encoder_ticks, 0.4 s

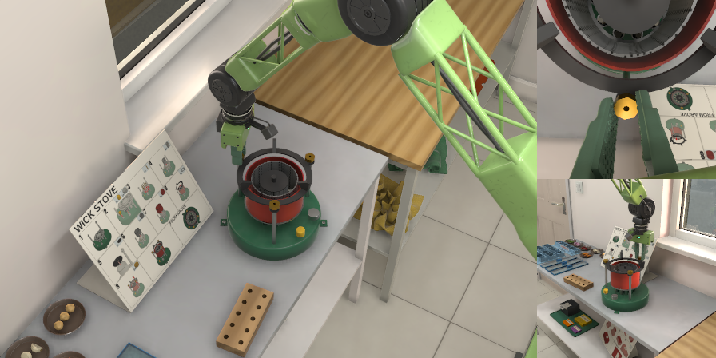R joints 6 46 97 0 37 156, 901 -92 170, 0 0 -100, -30 95 0, 20. Torso joints 609. Base. Camera 246 886 1445, 33 -57 -75, -86 -51 0
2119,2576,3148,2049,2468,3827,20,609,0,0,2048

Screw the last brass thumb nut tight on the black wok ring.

2120,2576,3146,2049,2469,3832,35,609,0,0,2048
